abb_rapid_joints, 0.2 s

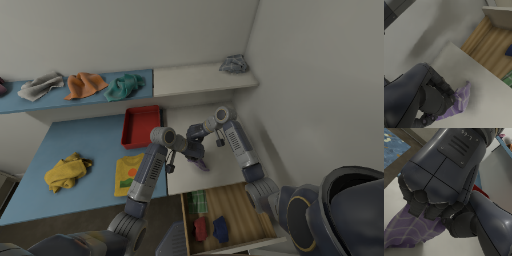R joints 23 26 -32 82 50 -88 -69, 483 -94 927, 5 3 -100, 15 99 4, 0, tips 22 51 120, 22 62 127, 4 43 120, -12 48 121, -27 50 109. L joints -28 21 -1 87 32 -87 -72, 407 -82 929, 17 -2 -99, 20 98 1, 0, tips 16 -37 123, 18 -51 126, 5 -45 125, -12 -47 122, -27 -49 109. Torso joints 695. Base. Head -10 52. Camera 113 -19 1549, 60 -10 -79, -17 -98 0
T_ROB_R: MoveAbsJ [22.6,26.0,-31.5,82.4,49.7,-87.9,-68.6], vmax, fine, tool0;
T_ROB_R: g_MoveTo 0.0;
T_ROB_R: Set_thumb [21.9,50.8,120.3];
T_ROB_R: Set_index [22.2,61.9,126.7];
T_ROB_R: Set_middle [4.3,42.7,119.8];
T_ROB_R: Set_ring [-12.4,48.5,121.5];
T_ROB_R: Set_little [-27.3,50.0,109.3];
T_ROB_L: MoveAbsJ [-27.9,20.7,-0.8,87.2,32.0,-86.9,-71.7], vmax, fine, tool0;
T_ROB_L: g_MoveTo 0.0;
T_ROB_L: Set_thumb [15.6,-37.1,123.0];
T_ROB_L: Set_index [17.9,-50.9,125.5];
T_ROB_L: Set_middle [4.8,-45.0,124.6];
T_ROB_L: Set_ring [-12.4,-46.6,121.9];
T_ROB_L: Set_little [-27.1,-49.3,109.5];
Set_torso [694.6];
Set_base [0.0,0.0,0.0];
Set_head [-10.0,51.9];

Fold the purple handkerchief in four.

T_ROB_R: MoveAbsJ [23.8,27.1,-31.2,83.8,51.3,-91.8,-69.9], vmax, fine, tool0;
T_ROB_R: Set_thumb [20.3,76.8,103.1];
T_ROB_R: Set_index [19.4,33.8,114.5];
T_ROB_R: Set_middle [4.4,42.4,119.6];
T_ROB_R: Set_ring [-12.4,48.9,121.5];
T_ROB_R: Set_little [-27.2,50.0,109.3];
T_ROB_L: MoveAbsJ [-29.8,22.0,-1.9,88.7,30.0,-88.0,-67.0], vmax, fine, tool0;
T_ROB_L: Set_thumb [17.2,-52.3,117.2];
T_ROB_L: Set_index [19.6,-35.9,119.5];
T_ROB_L: Set_middle [4.7,-41.1,122.0];
T_ROB_L: Set_ring [-12.4,-47.1,121.6];
T_ROB_L: Set_little [-27.1,-49.2,109.5];
Set_base [-0.1,0.0,0.0];
